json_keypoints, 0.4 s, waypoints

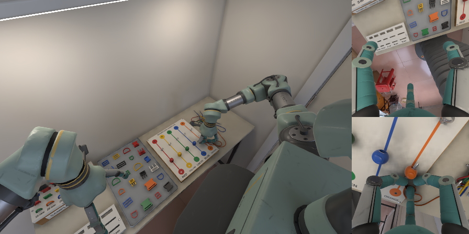R 355 -368 779, 0 0 -100, -21 -98 0, 14, tips 0 -15 132, 13 8 132, -13 8 132. L 405 171 1070, 0 0 -100, 0 -100 0, 142, tips 0 82 147, 71 -41 147, -71 -41 147. Base. Camera 159 149 1537, 43 -54 -73, -78 -62 -1
{"right": {"points": [354.9, -368.2, 898.7, 358.5, -351.6, 778.7, 351.3, -385.2, 778.7], "thumb": [0.0, -14.7, 132.0], "index": [13.2, 7.8, 132.3], "middle": [-13.4, 7.8, 132.2]}, "left": {"points": [405.1, 170.7, 1190.5, 404.9, 89.8, 1070.4, 404.8, 251.9, 1070.5], "thumb": [0.0, 82.0, 146.6], "index": [71.1, -41.1, 146.5], "middle": [-71.1, -41.0, 146.5]}, "base": [0.0, 0.0, 0.000]}

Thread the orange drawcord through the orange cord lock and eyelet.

{"right": {"points": [366.0, -372.0, 913.6, 369.3, -355.1, 793.6, 362.2, -389.1, 793.6], "thumb": [0.0, -15.8, 132.3], "index": [13.4, 8.2, 132.2], "middle": [-13.5, 8.0, 132.2]}, "left": {"points": [405.0, 170.7, 1190.4, 404.9, 89.8, 1070.3, 404.9, 251.9, 1070.5]}, "base": [-0.1, -0.1, 0.000]}
